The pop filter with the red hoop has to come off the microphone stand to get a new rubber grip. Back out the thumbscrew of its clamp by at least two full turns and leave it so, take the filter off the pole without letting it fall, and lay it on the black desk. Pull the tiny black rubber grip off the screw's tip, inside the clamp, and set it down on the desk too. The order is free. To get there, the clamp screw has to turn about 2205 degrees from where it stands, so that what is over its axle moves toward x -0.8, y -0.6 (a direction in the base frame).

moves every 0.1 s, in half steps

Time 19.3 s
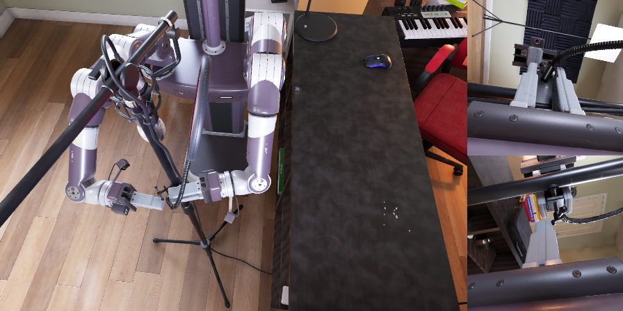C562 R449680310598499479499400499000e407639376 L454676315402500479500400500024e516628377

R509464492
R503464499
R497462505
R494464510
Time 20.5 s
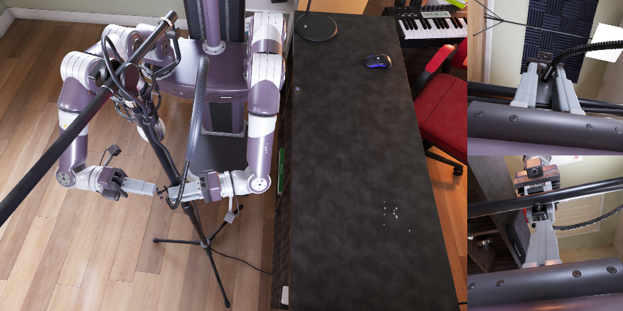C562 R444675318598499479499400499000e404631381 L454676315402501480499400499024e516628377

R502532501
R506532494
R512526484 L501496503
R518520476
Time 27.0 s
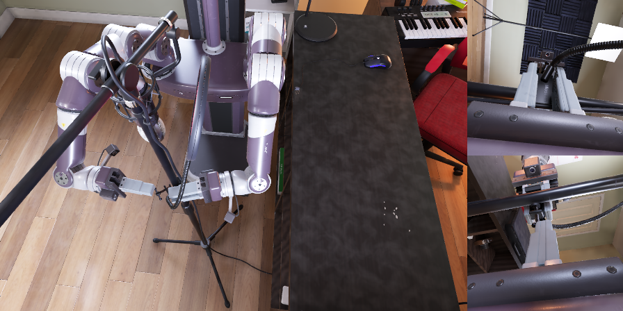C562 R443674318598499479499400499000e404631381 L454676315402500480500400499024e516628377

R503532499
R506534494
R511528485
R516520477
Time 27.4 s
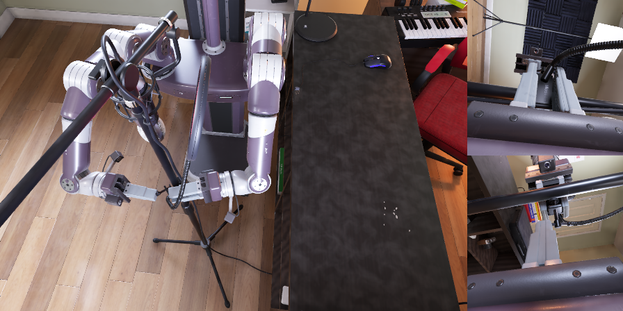C562 R444681316598499479499400499000e404637378 L454676315402500480500400500024e516628377

R520506473
R522494474
R520480477
R517472482
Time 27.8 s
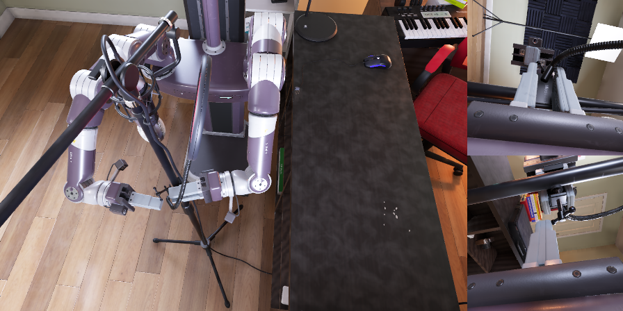C562 R448681310598499479499400499000e406640376 L454676315402500480500400500024e516628377

R509464489
R504462498
R500462504
R494464510
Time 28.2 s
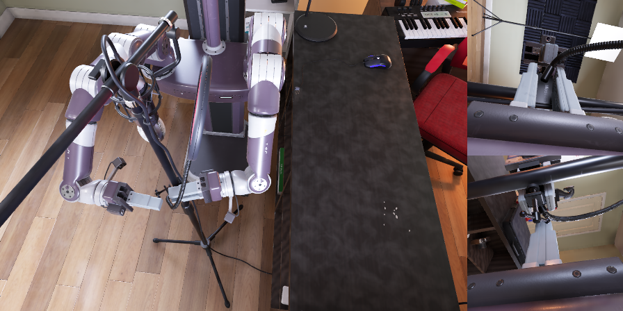C562 R449674309598499479499400499000e407636377 L454676315402500480500400500024e516628377

R487468518
R483474525
R482488531
R483502534
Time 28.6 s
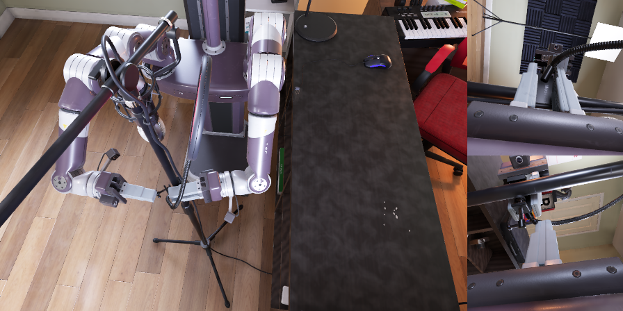C562 R445669313598499478499400499000e406631380 L454676315402500480500400500024e516628377

R485516530
R489526524
R494532515
R498532508
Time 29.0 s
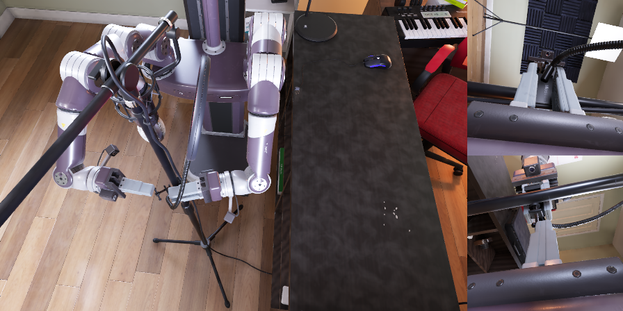C562 R443674318598499479499400499000e404631381 L454676315402500480500400499024e516628377

R502532501
R506534494
R512528484
R516520477
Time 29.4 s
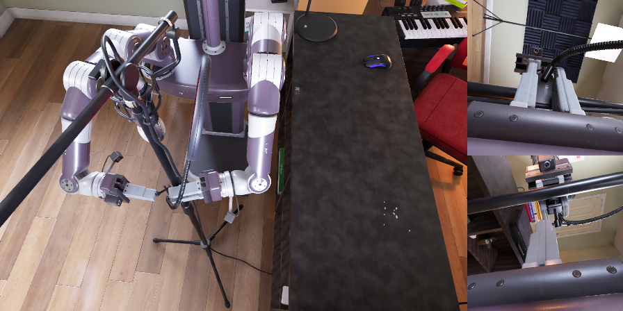C562 R444681316598499479499400499000e404637378 L454676315402500480500400500024e516628377

R520508473
R523494472
R520480477
R517470482
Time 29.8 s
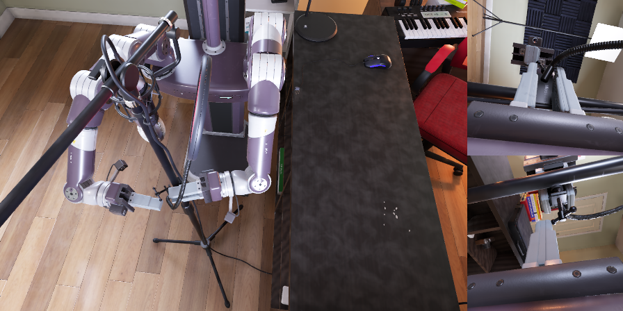C562 R448681310598499479499400499000e406641376 L454676315402500480500400500024e516628377

R510464490
R504464498
R498462503
R494464510
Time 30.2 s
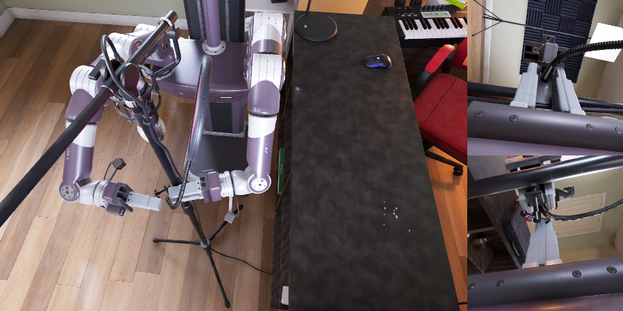C562 R448674308598499479499400499000e407637377 L454676315402500480500400500024e516628377

R489468519
R485474526
R480488530
R481502533
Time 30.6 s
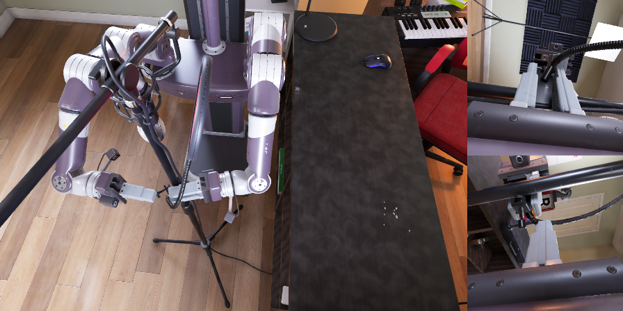C562 R445669313598499478499400499000e406631380 L454676315402500480500400500024e516628377

R485514530
R489524524
R494530515
R498532508
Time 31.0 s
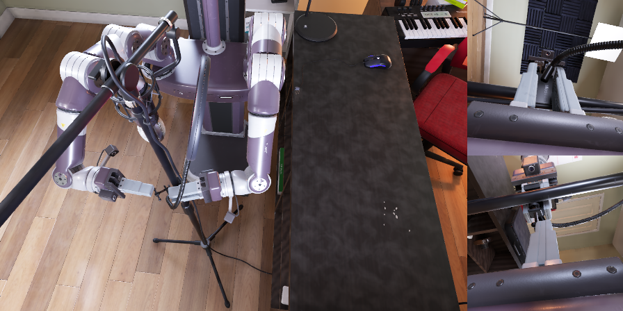C562 R442674317598499478499400499000e404631381 L454676315402500480500400500024e516628377

R502534501
R505534496
R511528485
R516522479
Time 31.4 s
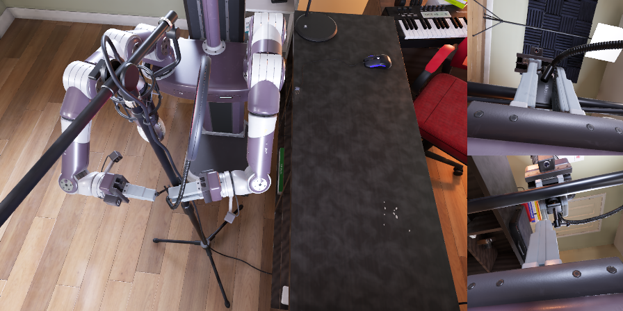C562 R443681316598499479499400499000e403637378 L454676315402500480500400500024e516628377

R520508473
R523494472
R521482475
R517474482
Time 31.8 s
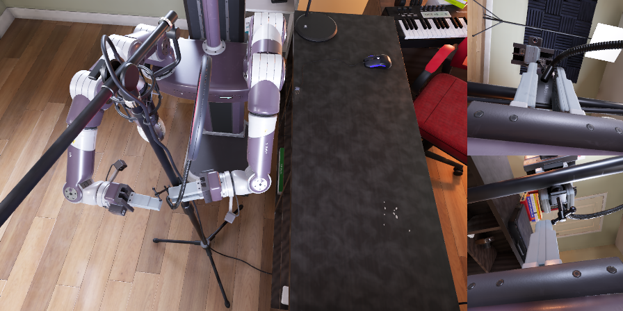C562 R447682310598499479499400499000e406641376 L454676315402500480500400500024e516628377

R509478492
hold
hold
hold
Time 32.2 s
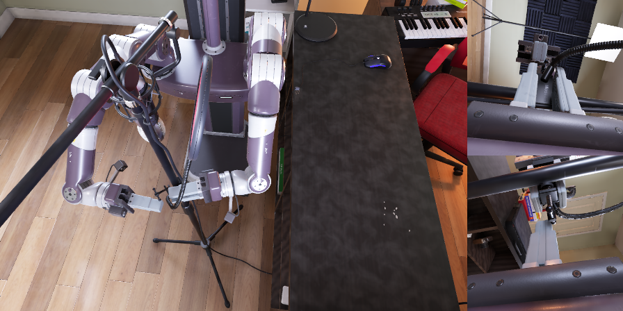C562 R448679309598499479499400499000e407640376 L454676315402500480500400500024e516628377

hold
R497504505
R492512509
R487512515500502500500
R482508524500504500500 L502496501
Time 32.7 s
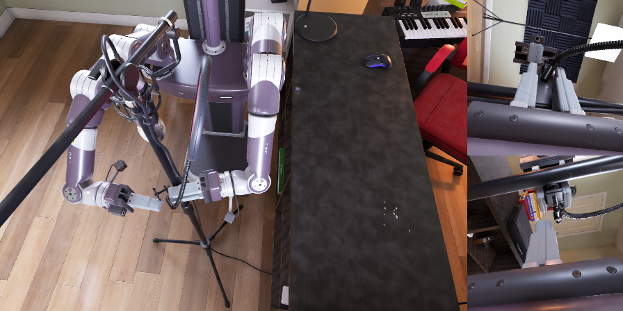C562 R447681310598499478499400499000e406640376 L454676315402500480500400499024e516628377

R476504534500506500500 L508496498
R472502541500508500500 L517498494
R474500549500510500500 L519498488
R481500556500512500500 L517496482
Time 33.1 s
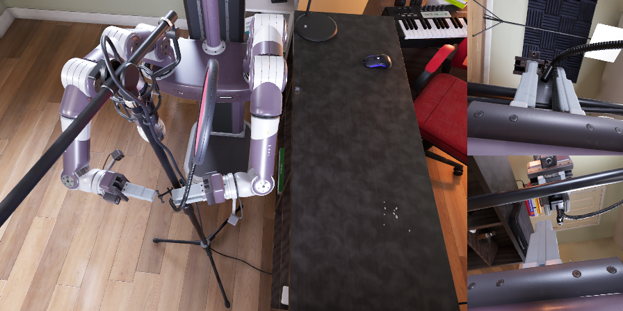C562 R441682318596499472499400499000e402634381 L456676313402500480500400499024e517629376

R496500560502512501500 L521496471500496500500
R513500561502512501500 L529498461498490499500
R529500561500510500500 L531500458498480499500
R541498561500510500500 L531500458500470500500
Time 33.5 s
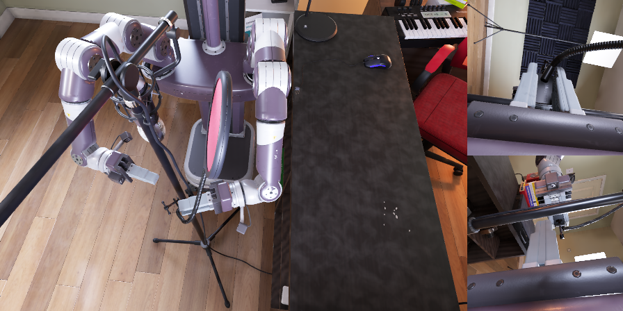C562 R443683331593499462499400499000e403625388 L462676305404500473500400500024e520631374

R546496561499510502500 L530502464500466500500
R545496563499512502500 L531502474498468499500
R545498563500512500500 L534504497500474500500
R544500560500510500500 L539504520500480500500
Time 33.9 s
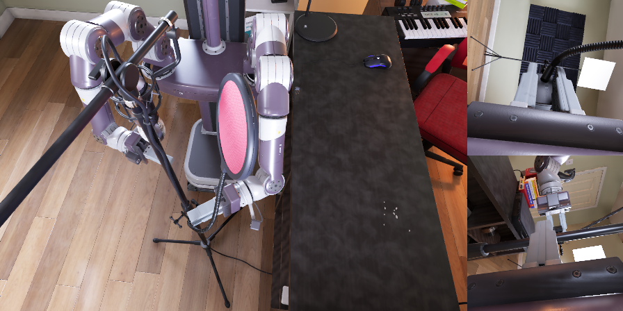C562 R452682344588500453499400499000e408617394 L469677300412500452500400500024e521629377

R544498560500510500500e527482513 L541506549500488500500
R546498561500512500500e527484509 L544506572e521478540
R545498563500512500500 L546508584
R544498560500510500500 L547510587501502498500
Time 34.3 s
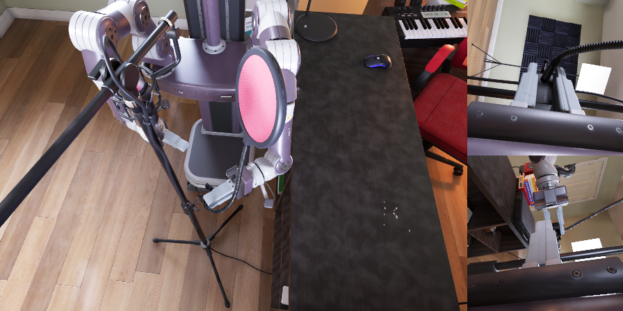C562 R462682357584500445500400499000e415614396 L479679313415499447501400500024e525624385

R543498553500510500500 L546508589
R546498540500508500500 L546508589
R551498516501506498500 L546508589
R553498489 L543506585
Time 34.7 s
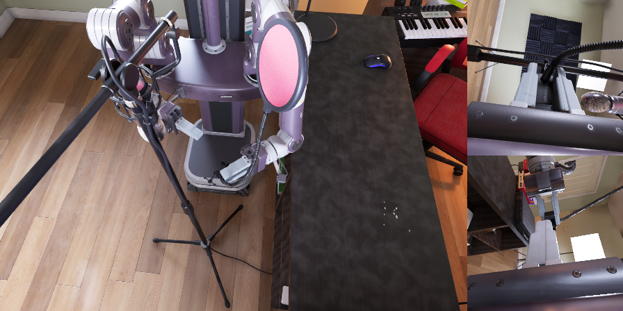C562 R472682364580501440500400498000e425613397 L489681332416500446500400500024e532620394

R547498479 L535506571
R535496479 L525504553
R517498487 L512502532
hold
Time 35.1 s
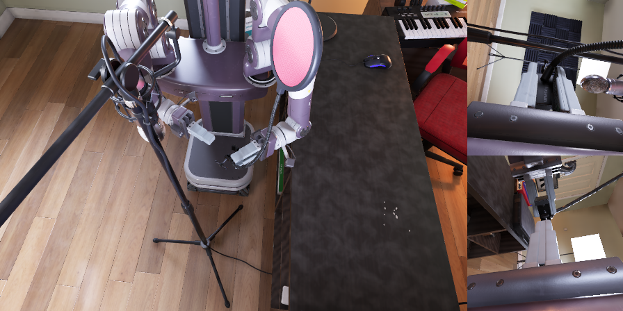C562 R480682360580501440499400498000e433613397 L495682343415500447500400500024e536619399

hold
hold
hold
hold
R520506493502498501524 L525498493503498499500
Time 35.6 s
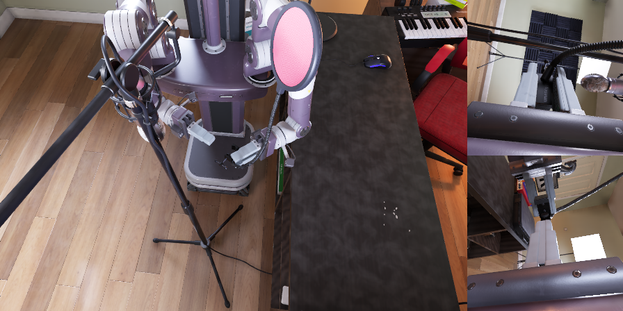C562 R480682360580501440499400498000e433613397 L495682343415500447500400500024e536619399

R545516482505494503500 L552498482
R570524478507492504500 L579500476505496499500
R585528480509492505500 L595506476507494500500
R593530487511492504500 L602510480507494500500
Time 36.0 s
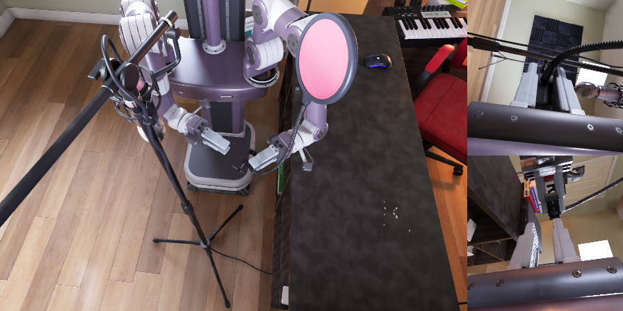C562 R493687355583505444502400494024e443616395 L511683338416502445500400495024e544620398

R595530495511492502500 L604514488506494497500
R594530501512492500500 L603520497507492495500
R594530506512494500500 L601524505509492496500
R593530510510494499500 L598530510509492496500
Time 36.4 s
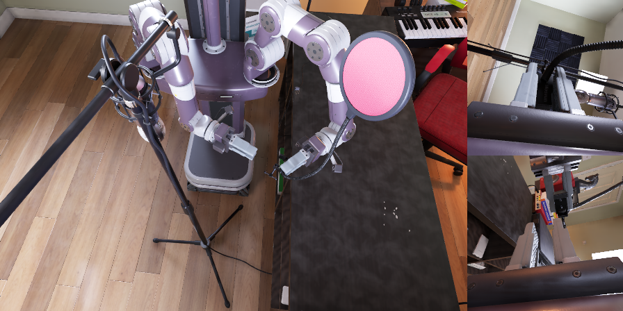C562 R514694354586510450503401486024e457621396 L533688337419507442499401488024e556625399

R594530513510494499500 L597534517509494496500
R594532517510496499500 L594538524511494497500
R593532523511496497500 L591542530512492495500
R591534527511496497500 L586546536512492495500
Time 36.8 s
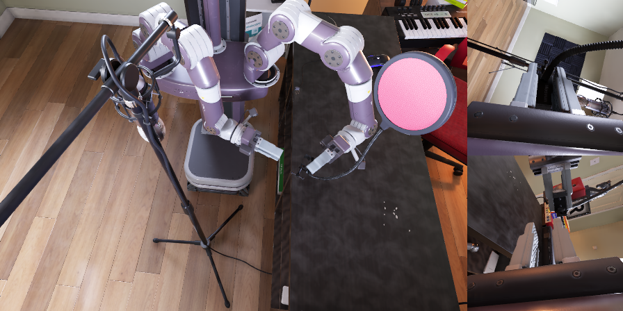C562 R535701357588512454502402479024e471628399 L554696341422514439498402480024e568632402

R587534529511496497500 L584548539512492495500
R588536532511494497500 L581550544511492497500
R586536536513494498500 L578552549511492497500
R585536540514496496500 L574554552514492496500
